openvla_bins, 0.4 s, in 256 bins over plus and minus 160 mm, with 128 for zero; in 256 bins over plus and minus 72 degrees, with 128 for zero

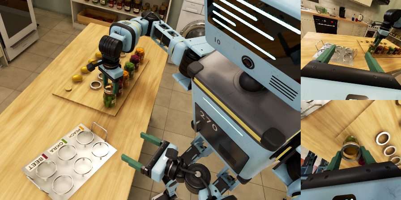R -179 -58 965, -14 70 70, -69 -57 43, 59. L -48 146 677, -85 -35 40, 53 -54 66, 92. Base. Camera 786, 16 -70 -70

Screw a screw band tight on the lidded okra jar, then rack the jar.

126 136 136 128 128 128 114 128 128 128 128 128 128 213 128 128 128
